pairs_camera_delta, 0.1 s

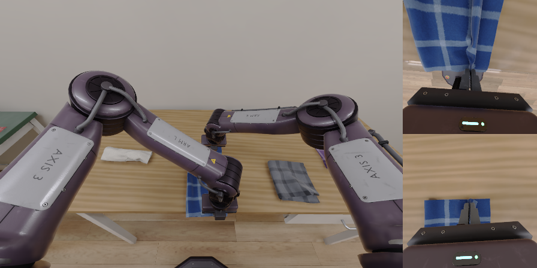R 55 64 783, 0 34 94, 100 0 1, 2. L 57 294 558, 0 70 71, 100 -1 1, 3. Base. Head 0 45. Camera 1444, 0 -70 -71

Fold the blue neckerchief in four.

R: position x=+15 y=+1 z=+1 rotation rx=+0.1 ry=+0.0 rz=+0.0 grip=+1 | L: position x=+17 y=+1 z=+1 rotation rx=-0.2 ry=+0.2 rz=+0.0 grip=+1 | base forward=+0 left=+0 turn_left=+0.0 | head pan=+0.1 tilt=+0.0
